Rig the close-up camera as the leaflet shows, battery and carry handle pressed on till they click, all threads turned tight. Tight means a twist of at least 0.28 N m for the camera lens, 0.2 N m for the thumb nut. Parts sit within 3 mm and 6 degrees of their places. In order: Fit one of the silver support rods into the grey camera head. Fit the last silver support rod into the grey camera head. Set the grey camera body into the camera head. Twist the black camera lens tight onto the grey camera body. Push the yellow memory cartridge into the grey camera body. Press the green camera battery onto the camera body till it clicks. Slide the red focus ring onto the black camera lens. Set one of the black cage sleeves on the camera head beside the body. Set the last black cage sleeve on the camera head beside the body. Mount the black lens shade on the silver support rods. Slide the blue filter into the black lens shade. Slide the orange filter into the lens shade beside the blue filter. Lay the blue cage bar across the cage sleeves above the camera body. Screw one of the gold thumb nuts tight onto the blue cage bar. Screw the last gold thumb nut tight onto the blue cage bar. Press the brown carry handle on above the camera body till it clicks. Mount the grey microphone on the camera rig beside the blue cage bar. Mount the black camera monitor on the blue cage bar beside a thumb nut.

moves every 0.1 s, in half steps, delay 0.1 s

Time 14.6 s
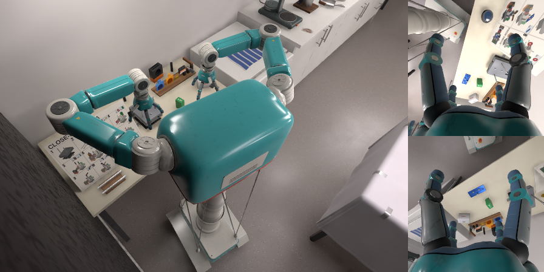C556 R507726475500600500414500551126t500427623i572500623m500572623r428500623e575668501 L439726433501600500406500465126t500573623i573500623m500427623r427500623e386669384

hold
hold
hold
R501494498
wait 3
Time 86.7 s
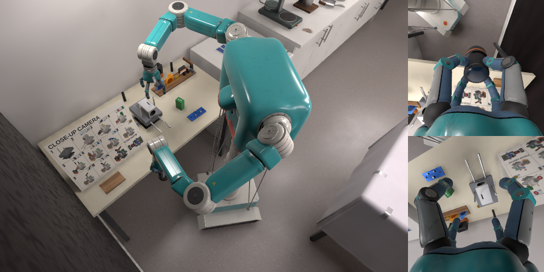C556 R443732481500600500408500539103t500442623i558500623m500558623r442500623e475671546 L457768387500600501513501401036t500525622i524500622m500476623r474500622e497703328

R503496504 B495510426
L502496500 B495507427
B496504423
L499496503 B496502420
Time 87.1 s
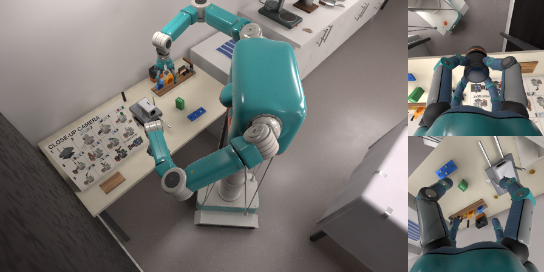C556 R460732505500600500420500560103t500442623i558500623m500558623r442500623e511671561 L451768410501600501489501401036t500525622i524500622m500476623r474500622e474704346

B497499421
R503498501 B498497426
B499494430
B499492435
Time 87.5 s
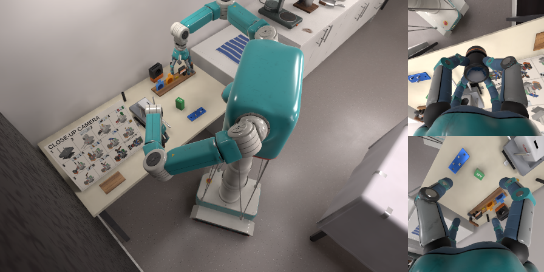C556 R477732521500600500433500574103t500442623i558500623m500558623r442500623e533671566 L449768430501600500470501405036t500525622i524500622m500476623r474500622e461704360

B499490443
R500498500 B499488454
L500496497 B500486465
B499484477
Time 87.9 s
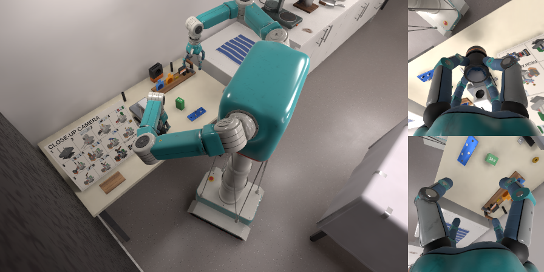C556 R495732534500600500448500585103t500442623i558500623m500558623r442500623e560671567 L451768449501600500453501412036t500525622i524500622m500476623r474500622e448704379

R497498500 B498483491
L500496497
L503494494
L504494496
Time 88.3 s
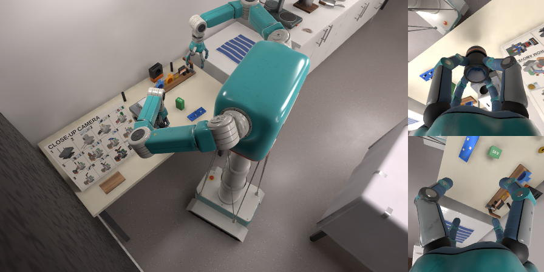C556 R496732536500600500450500587103t500442623i558500623m500558623r442500623e562671567 L450768453501600500450501414036t500525622i524500622m500476623r474500622e447704381

hold
hold
hold
hold
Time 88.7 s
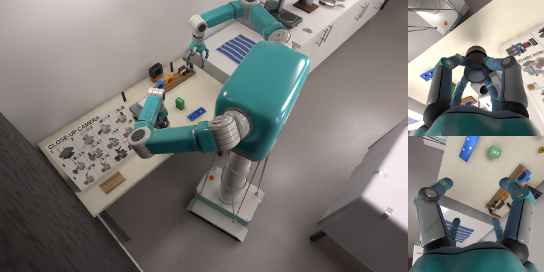C556 R496732536500600500450500587103t500442623i558500623m500558623r442500623e561671567 L450768453501600500450501413036t500525622i524500622m500476623r474500622e447703381

hold
hold
hold
R475508483503494506500t500507500i492500500m500491500r508500500 L507504510511502514500 B500500500
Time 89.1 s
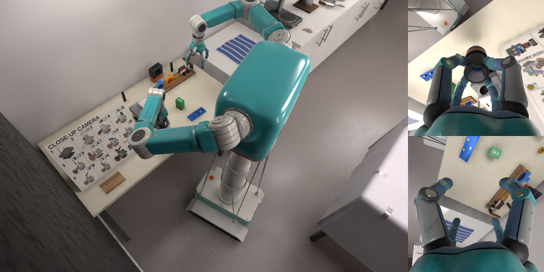C556 R496732536500600500450500587103t500442623i558500623m500558623r442500623e561671567 L450768453501600500450501413036t500525622i524500622m500476623r474500622e447703381

R448518464505486511500t500510500i488500500m500488500r512500500 L514514517522504531500
R423526452507476516500t500510500i488500500m500488500r512500500 L515522521530506543500
R422528445508470523500t500507500i488500500m500488500r512500500 L517518520537508547500
R423528443508466528500t500504500i488500500m500488500r512500500 L522516520540508550500
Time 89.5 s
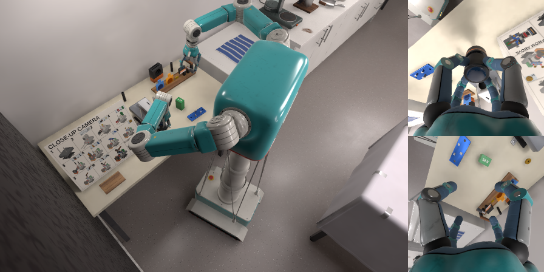C556 R482737528491600503439492579081t500452623i547500623m500547623r454500623e549676562 L450772457477596517447503415036t500525622i524500622m500476623r474500622e449709377

R419530445506464530500t500504500i488500500m500488500r512500500 L517518520540508550500
R412534446505460534500t500506500i488500500m500488500r512500500e458530468 L512520519542508549500t500461470i453499453m499549449r549499451
R412536446504458535500t500511500i488500500m500488500r512500500 L508520514542506549500
R416534445499456537500t500512500i488500500m500488500r512500500 L510522507542506549500
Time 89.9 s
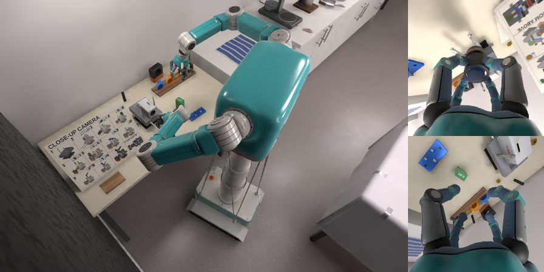C556 R467743518471596502426476563064t500457623i535500623m500535623r466500623e542681557 L453776461451577541442506419036t500525622i524500622m500476622r474500622e454717373

R416534442497454537500t500512500i487500500m500488500r513500500 L510524504543506550500
R413536445495456535500t500513500i487500500m500488500r513500500 L501526501545506549500
R410538448491458534500t500513500i494500500m500489500r506500500 L494528506545508549500e552550499
R413542451488462531500t500513500i494500500m500494500r506500500 L487524513540508544500e544540522
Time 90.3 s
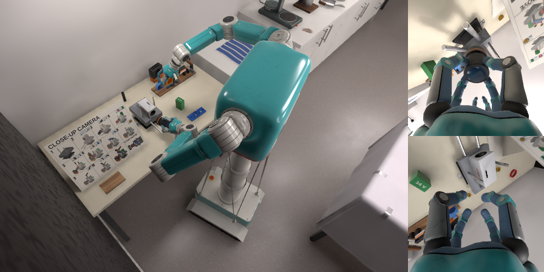C556 R448751506449585488418456537035t500472623i520500624m500521624r480500624e536691549 L454781463432540562436509424036t500525622i524500622m500476622r474500622e465730369

R417544452488464528500t500505498i491500497m500493497r509500497 L484514521538506539500e539532537
R428544458490472524500t500517491i472500484m500474484r528500484 L483504522525504526500
R437542464491478520500t500505498i494500497m500494497r506500497 L481498521513504513500
R452546474494484514500t500513494i485500490m500484490r515500490 L484494515506502506500
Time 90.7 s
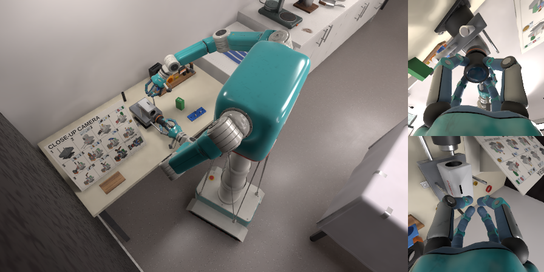C556 R429762494439571465421442519004t500490619i505500619m500507619r495500619e527704530 L450785467429503571430510429036t500525622i524500622m500476622r474500622e473737376

R473550484497490508500t500495504i508500504m500506504r492500504 L493496507503500503500
R492540494t500495502i504500502m500502502r496500502
R501518499t500496503i507500504m500506503r492500504
Rr495500502
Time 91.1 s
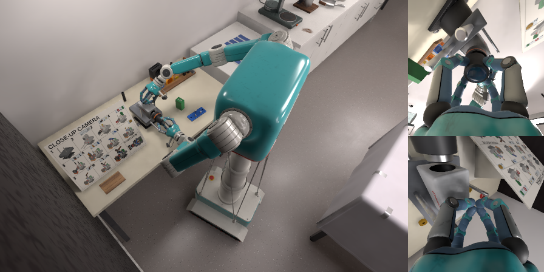C556 R423771491438567459423438516010t500487622i510500621m500510622r491500621e524710518 L448785469430500571429510430036t500525622i524500622m500476622r474500622e473737377

hold
hold
Ri501500500
L501496499
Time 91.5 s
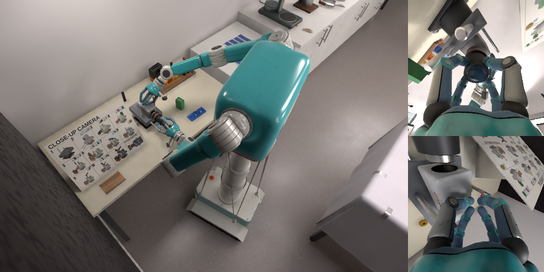C556 R423771491438567459423438515014t500486623i513500623m500514623r486500623e524710518 L448785469430501571429510430036t500525622i524500622m500476622r474500622e473737377

hold
L501494499t500461471i453499454m499549450r549499451
Li453499454m499549450r549499451
Li453499453m499549449r549499450
R501498499 Li453499453m499549449r549499450
Li453499453m499549449r549499450
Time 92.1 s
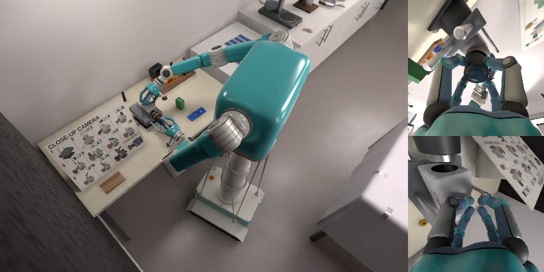C556 R423771491438567459423438515014t500486623i513500623m500514623r486500623e524710518 L448785469430501571429510430036t500525622i524500622m500476622r474500622e473737377

R503502497 Li453499454m499549450r549499451
R504508499 Li453499454m499549450r549499451
R504512499 Li453499453m499549449r549499450
R504512499 Li453499453m499549449r549499450
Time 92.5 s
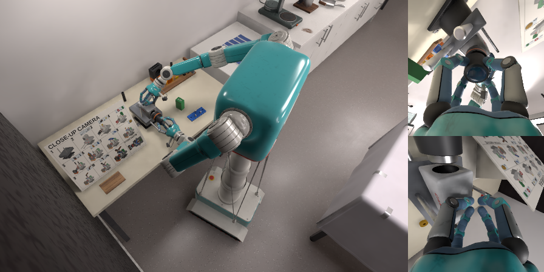C556 R423772491438567459423438515014t500486623i513500623m500514623r486500623e524710517 L448785469430501571429510430036t500525622i524500622m500476622r475500622e473737377

R503506497 Li453499453m499549449r549499450
R503502500 Li453499454m499549450r549499451
Rt500497501 Li453499454m499549450r549499451
Rt500496502 L500498500i453499454m499549449r549499450
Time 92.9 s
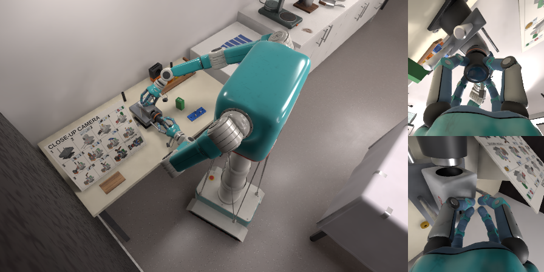C556 R424774491438567459423438515011t500489622i513500623m500514623r486500623e524711516 L448785469430501571429510430036t500525622i524500622m500476622r475500622e473737377

Li453499454m499549449r549499450
Rt500495502 Li453499454m499549449r549499450
R501502499t500494503 Li453499454m499549449r549499450
R501506499 Li453499454m499549449r549499450
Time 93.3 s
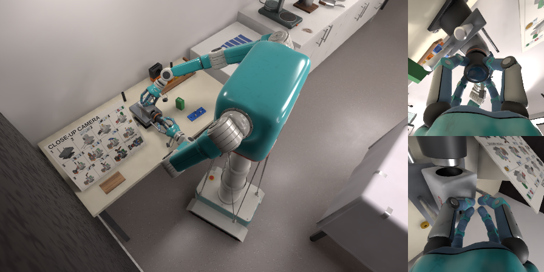C556 R424774491438567459423438516011t500489622i513500623m500514623r486500623e524711516 L448785469430501571429510430036t500525622i524500622m500476622r475500622e473737377

Rt500493503 Li453499454m499549449r549499450
Li453499454m499549449r549499450
Rt500492503 Li453499454m499549449r549499450
Rt500491504 Li453499454m499549449r549499450
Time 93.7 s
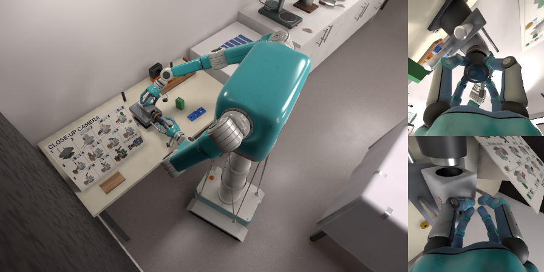C556 R424774491438567459423438516011t500489622i513500623m500514623r487500623e524711515 L448785469430501571429510430036t500525622i524500622m500476622r475500622e473737377

Li453499454m499549449r549499450
Rt500490505 L496498504500498500500i453499454m499549449r549499450
Rt500489505 L490498510500496500500i453499454m499549449r549499450
L490498513499496501500i453499454m499549449r549499450
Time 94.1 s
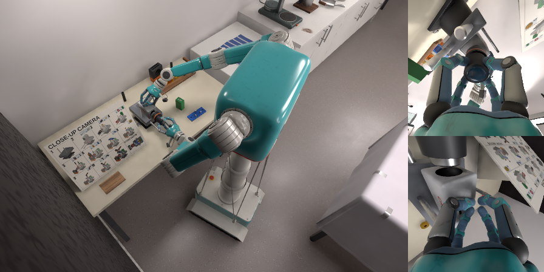C556 R424774491438567459423438516011t500489622i513500623m500514623r486500623e524711515 L448785469429501570430510429036t500525622i524500622m500476622r475500622e474737378

R501506499t500488504 L489498511i453499454m499549449r549499450
L490498510i453499454m499549449r549499450
Rt500488504 L489496508i453499454m499549449r549499450
Rt500488505 Li453499454m499549449r549499450
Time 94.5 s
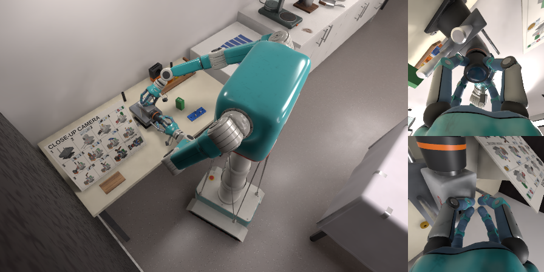C556 R423774491438567459423438516012t500488622i513500623m500514623r486500623e524711515 L446785471428501569431509428036t500525622i524500622m500476622r475500622e474737380

Rt500487505 L497498503i453499454m499549449r549499450
L500498500i453499454m499549449r549499450
Rt500487505 Li453499454m499549449r549499450
Li453499453m499549449r549499450
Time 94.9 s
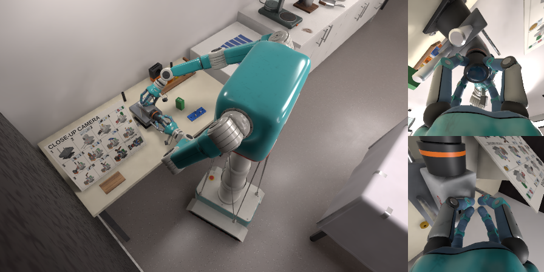C556 R423774491438567459423438516012t500488622i513500623m500514623r486500623e524711515 L445785472428501569431509428036t500525622i524500622m500476622r475500622e474737381

Rt500486505 Li453499453m499549449r549499450
L499496499i453499453m499549449r549499450
Rt500486505 L497496500i453499453m499549449r549499450
Li453499453m499549449r549499450
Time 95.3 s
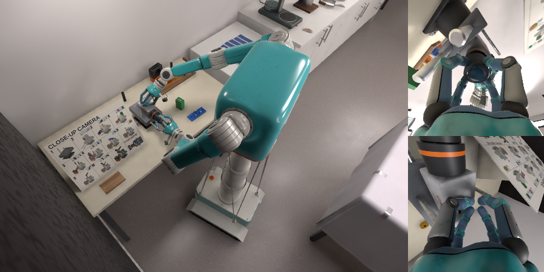C556 R423774491438567459423438516013t500487623i513500623m500514623r486500623e524711515 L445785472428501569431509428036t500525622i524500622m500476622r475500622e474737381

Li453499453m499549449r549499450
Rt500485505 Lt500462471i453499453m499549449r549499450
Li453499453m499549449r549499450
L499496501494500506500t500464475i454498459m498548456r547498457
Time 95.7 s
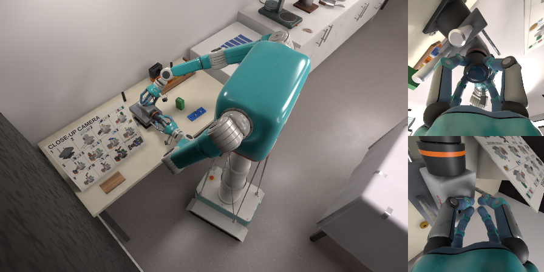C556 R423774491438567459423438516013t500487623i513500623m500514623r486500623e524711515 L445785472428501570431509428036t500525622i524500622m500476622r475500622e474737381

L499496501477498522500t500468481i458498468m498544465r543498466
Rt500485505 L496496501460498539500t500473486i464497476m498539474r538498474
L496496501453500549500t500477489i468497481m497534479r534497479
Rt500484505 L496496501451500550500t500479491i471497485m497531483r531497483e490490515
